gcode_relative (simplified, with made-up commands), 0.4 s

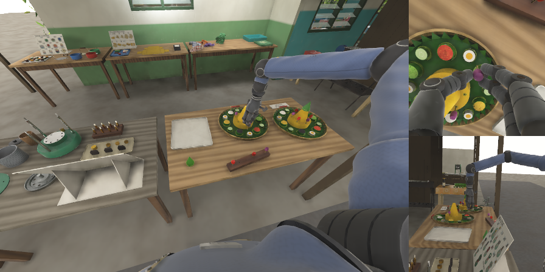R 779 -495 920, -2 1 -100, -42 91 2, 10, tips 0 -18 176, 15 16 178, -15 14 178. Base. Camera 132 -23 1548, 68 -16 -72, -23 -97 0

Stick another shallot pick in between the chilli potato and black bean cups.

G91 G1 X65.9 Y-29.7 Z-1.0 A-0.1 B0.0 C-7.5 S0.0
